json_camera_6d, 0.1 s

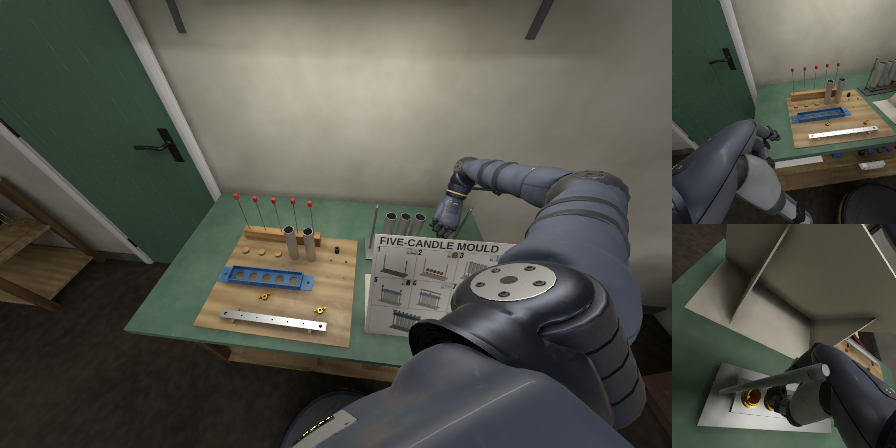R 354 34 760, -5 57 82, -37 75 -55, 3, tips 15 35 124, 16 61 125, 7 45 63, -10 42 56, -22 41 51. L -480 234 269, 49 56 66, 9 73 -68, 72, tips 15 12 123, 16 -105 124, 6 -43 74, -10 -40 66, -22 -39 60. Base. Head -35 47. Camera 689, 0 -68 -73
{"right": {"position": [0.354, 0.034, 0.760], "rotation": [0.929, 0.329, -0.170, -0.366, 0.750, -0.550], "gripper": 0.003, "thumb": [0.015, 0.035, 0.124], "index": [0.016, 0.061, 0.125], "middle": [0.007, 0.045, 0.063], "ring": [-0.010, 0.042, 0.056], "little": [-0.022, 0.041, 0.051]}, "left": {"position": [-0.480, 0.234, 0.269], "rotation": [0.865, -0.394, -0.310, 0.088, 0.728, -0.680], "gripper": 0.072, "thumb": [0.015, 0.012, 0.123], "index": [0.016, -0.105, 0.124], "middle": [0.006, -0.043, 0.074], "ring": [-0.010, -0.040, 0.066], "little": [-0.022, -0.039, 0.060]}, "base": [0.000, 0.000, 0.000], "head": [-0.609, 0.820]}

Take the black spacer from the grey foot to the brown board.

{"right": {"position": [0.340, 0.004, 0.720], "rotation": [0.864, 0.451, -0.223, -0.498, 0.703, -0.507], "gripper": 0.001, "thumb": [0.017, 0.049, 0.119], "index": [0.018, 0.048, 0.121], "middle": [0.007, 0.044, 0.063], "ring": [-0.010, 0.042, 0.056], "little": [-0.022, 0.041, 0.051]}, "left": {"position": [-0.480, 0.235, 0.269], "rotation": [0.865, -0.394, -0.311, 0.088, 0.729, -0.679], "gripper": 0.072, "thumb": [0.015, 0.012, 0.123], "index": [0.016, -0.106, 0.124], "middle": [0.006, -0.043, 0.074], "ring": [-0.010, -0.040, 0.066], "little": [-0.022, -0.039, 0.060]}, "base": [0.000, 0.000, 0.000], "head": [-0.608, 0.820]}
